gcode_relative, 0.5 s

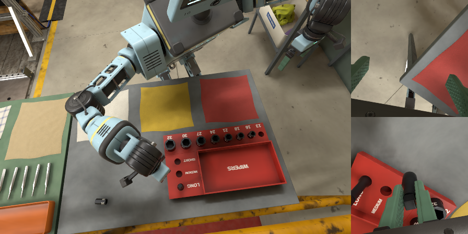R 521 -451 123, -1 1 -100, -95 -31 0, 17. L 477 222 202, 0 0 -100, 0 -100 0, 110. Base. Camera 655 -416 775, -37 18 -91, 55 84 -6

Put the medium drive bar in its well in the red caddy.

T1 G91 G1 X42.6 Y51.5 Z-10.4 A0.0 B0.0 C0.0 S13.8
